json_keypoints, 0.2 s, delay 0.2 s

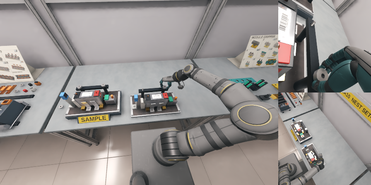R 435 -76 118, 1 1 -100, 62 78 1, 21, tips 13 20 104, 18 54 105, 3 54 105. Base. Head -6 53. Camera 13 151 633, 60 -6 -80, -10 -100 0
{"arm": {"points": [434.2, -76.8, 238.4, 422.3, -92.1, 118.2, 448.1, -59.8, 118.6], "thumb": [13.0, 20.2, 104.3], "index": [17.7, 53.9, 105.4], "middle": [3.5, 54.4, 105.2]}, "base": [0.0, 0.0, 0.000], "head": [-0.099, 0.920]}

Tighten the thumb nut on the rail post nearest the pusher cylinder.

{"arm": {"points": [435.9, -78.5, 239.2, 424.4, -77.6, 119.0, 451.0, -77.6, 119.4], "thumb": [13.8, 37.7, 100.2], "index": [16.9, 40.6, 100.7], "middle": [3.7, 48.3, 103.0]}}
